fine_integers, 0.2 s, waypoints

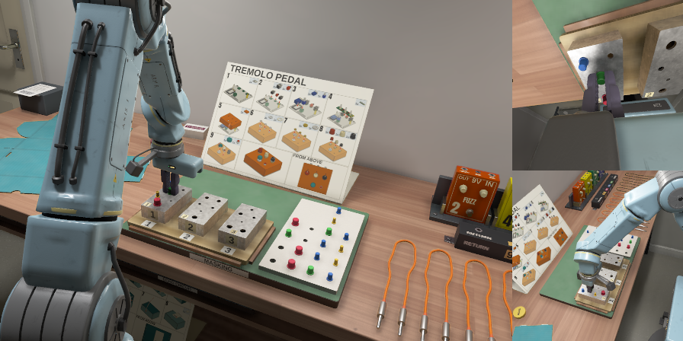R 500 153 938, 1 1 -100, 0 -100 -1, 10. Base. Camera -200 -325 1441, 82 32 -47, 39 -92 6
49962,15323,93824,-31339,55,-90,979,0,0,0

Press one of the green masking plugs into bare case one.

49958,15333,93806,-31339,55,-90,1999,2,1,0
